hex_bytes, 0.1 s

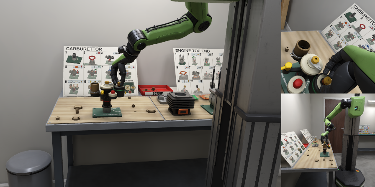R -87 269 1121, 1 100 -1, -64 1 77, 23, tips 16 28 124, 24 66 125, 7 66 126, -10 40 66. Base. Camera 414, 1 27 96, 100 -4 0

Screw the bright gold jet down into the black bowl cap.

7F68037FB7E77FB641C29800800800800800800800800800800800800800800800
